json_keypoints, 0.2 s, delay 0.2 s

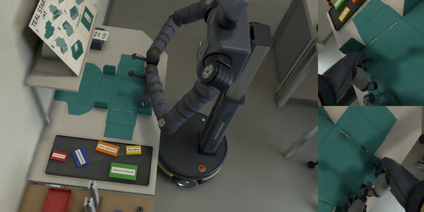R 362 -19 34, 0 66 -75, 0 -75 -66, 22, tips 17 21 106, 17 73 107, 6 43 75, -10 40 66, -21 39 59. L 365 53 11, 1 -38 -92, 0 -92 38, 21, tips 17 -21 106, 16 -72 108, 6 -43 74, -10 -40 66, -22 -40 59. Base. Camera 329 1092 1531, -3 -55 -83, -99 -10 10
{"right": {"points": [362.9, -97.8, 124.2, 362.4, -2.7, 47.9, 362.4, -34.6, 20.0], "thumb": [16.7, 20.8, 106.1], "index": [16.6, 72.8, 106.9], "middle": [6.2, 43.4, 74.6], "ring": [-9.8, 40.2, 66.0], "little": [-20.9, 39.4, 59.4]}, "left": {"points": [363.6, 98.6, 121.5, 364.8, 33.8, 18.4, 364.7, 72.1, 2.7], "thumb": [16.7, -21.4, 106.3], "index": [16.5, -72.2, 108.5], "middle": [6.1, -43.4, 74.3], "ring": [-9.5, -40.1, 65.6], "little": [-21.5, -39.5, 59.3]}, "base": [0.0, 0.0, 0.000]}

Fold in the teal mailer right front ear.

{"right": {"points": [363.6, -97.3, 153.4, 363.6, -2.3, 77.0, 363.7, -34.1, 49.2], "thumb": [16.6, 20.7, 106.1], "index": [16.5, 72.7, 106.9], "middle": [6.1, 43.8, 74.0], "ring": [-9.9, 40.1, 65.8], "little": [-21.5, 39.6, 58.7]}, "left": {"points": [363.2, 99.7, 116.6, 363.7, 31.4, 15.7, 363.6, 70.0, -1.6], "thumb": [17.0, -20.5, 106.4], "index": [16.5, -74.1, 109.5], "middle": [6.1, -43.4, 74.6], "ring": [-9.5, -40.1, 65.7], "little": [-21.0, -39.8, 59.5]}}
